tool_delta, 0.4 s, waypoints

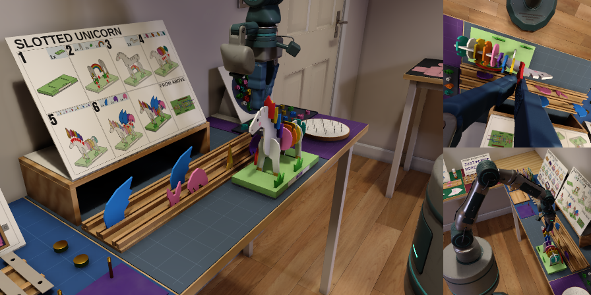R 85 268 828, 0 100 -1, -61 -1 -79, 3. Base. Camera 471, 0 41 91, 100 0 0

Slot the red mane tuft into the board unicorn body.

R500500500500500500510 B500500499
